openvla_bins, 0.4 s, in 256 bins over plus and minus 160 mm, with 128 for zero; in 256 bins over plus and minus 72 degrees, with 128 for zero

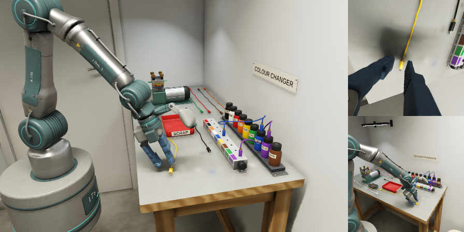R -15 148 838, 41 86 32, 90 -34 -26, 29. Base. Camera 506, -4 -92 -39

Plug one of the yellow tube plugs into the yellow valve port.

136 145 136 128 126 127 31 128 128 128
